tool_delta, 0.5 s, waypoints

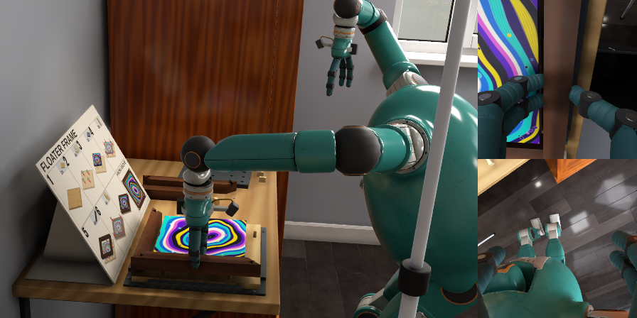R 317 453 1791, 0 100 0, 49 0 87, 113, tips 0 -65 145, 12 64 147, -12 65 146. L -55 669 1136, 0 100 3, -3 3 -100, 21, tips 0 19 144, 12 -19 147, -12 -19 146. Base. Camera 736, 2 36 93, 100 -5 0

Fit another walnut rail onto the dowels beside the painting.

R500500500500500500499t500500500i500499500m500500500 L501500502500500500485t500471485i500525489m500523490 B500500500
